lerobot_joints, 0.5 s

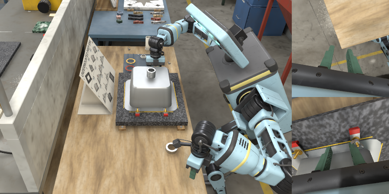R joints 135 67 -106 114 -79 75 134, 468 -306 81, 0 21 -98, -100 0 0, 42. L joints 148 92 -95 116 99 -108 -6, 371 486 190, 0 0 -100, -53 -85 0, 31. Torso joints 318. Base. Camera 608 1119 1076, -5 -77 -63, -100 4 3
{"right_j1.pos": 135.3, "right_j2.pos": 67.1, "right_j3.pos": -106.2, "right_j4.pos": 113.6, "right_j5.pos": -78.9, "right_j6.pos": 75.2, "right_j7.pos": 134.0, "right_grip.pos": 38, "left_j1.pos": 147.8, "left_j2.pos": 92.0, "left_j3.pos": -94.6, "left_j4.pos": 116.3, "left_j5.pos": 98.5, "left_j6.pos": -108.3, "left_j7.pos": -6.0, "left_grip.pos": 28, "t1.pos": 318.0, "forward.pos": 0.0, "left.pos": 0.0, "turn_left.pos": 0.0}

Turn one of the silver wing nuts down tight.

{"right_j1.pos": 135.2, "right_j2.pos": 73.2, "right_j3.pos": -105.6, "right_j4.pos": 117.0, "right_j5.pos": -79.9, "right_j6.pos": 76.9, "right_j7.pos": 131.7, "right_grip.pos": 38, "left_j1.pos": 147.9, "left_j2.pos": 92.0, "left_j3.pos": -94.5, "left_j4.pos": 116.5, "left_j5.pos": 98.6, "left_j6.pos": -108.3, "left_j7.pos": -5.9, "left_grip.pos": 28, "t1.pos": 318.0, "forward.pos": 0.0, "left.pos": -0.2, "turn_left.pos": 0.0}
